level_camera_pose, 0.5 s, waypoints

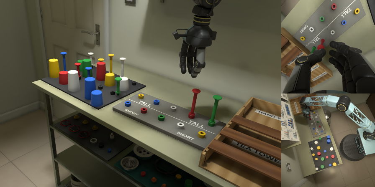R 223 315 874, 0 100 5, -18 -5 98, 9, tips 0 -19 177, 30 13 178, 0 13 178, -30 13 178. Camera 540, 3 44 90, 100 -6 0
R556579468500600505482495598009t500500500i500500500m500500500r500500500

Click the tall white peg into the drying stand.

R536577493498600507472493596040t500485498i500519500m500519500r500519500
